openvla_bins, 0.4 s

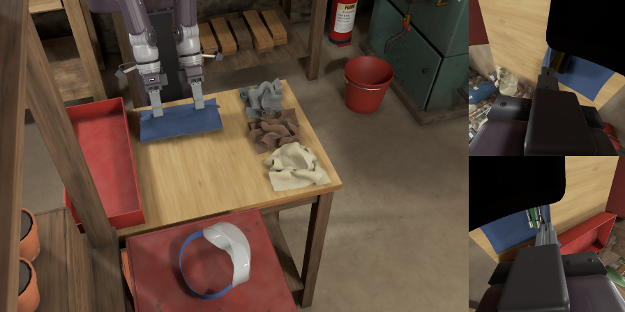R -232 -133 1472, 14 93 33, 21 30 -93, 2. L -108 -158 1487, 16 94 31, -20 -28 94, 2. Base. Camera 1874, -3 -68 -74

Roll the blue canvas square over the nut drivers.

124 124 144 105 133 125 8 125 123 144 104 132 126 6 128 128 128
